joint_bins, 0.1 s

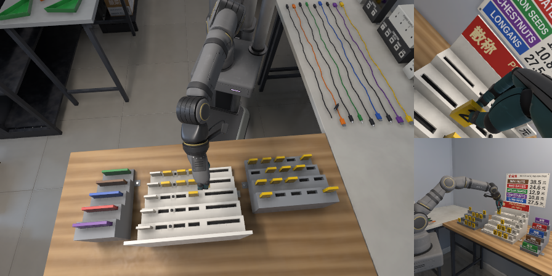R joints -24 41 -28 64 41 41 -35, 666 121 1021, 9 3 -100, 93 35 10, 0, tips 13 31 104, 14 47 106, 6 37 53. Torso joints 523. Base. Camera 822 185 1625, -43 -14 -89, -29 96 -1

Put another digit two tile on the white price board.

137 134 131 123 131 128 123 0 128 128 128 128 128 128 128 128 128 128 128 128 128
